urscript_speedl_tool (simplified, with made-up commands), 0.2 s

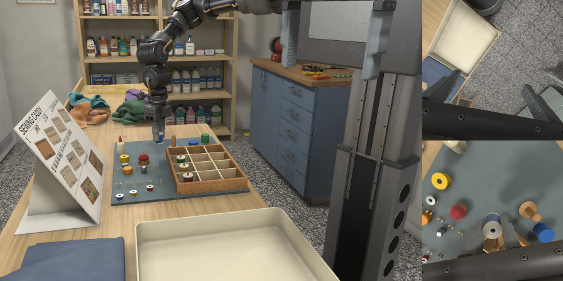R -181 417 1210, -1 100 0, 39 0 92, 28. L 145 59 458, 0 100 0, 60 0 -80, 110. Base. Camera 505, 0 34 94, 100 -1 0

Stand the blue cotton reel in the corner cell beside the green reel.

right: speedl(in_tool([-0.187, -0.013, -0.034, 0.00, 0.00, 0.00]), a=5)
right: rq_move(254)
left: speedl(in_tool([0.000, 0.000, 0.000, 0.00, 0.00, 0.00]), a=5)
left: rq_move(0)
set_base([0.000, 0.000, 0.00])
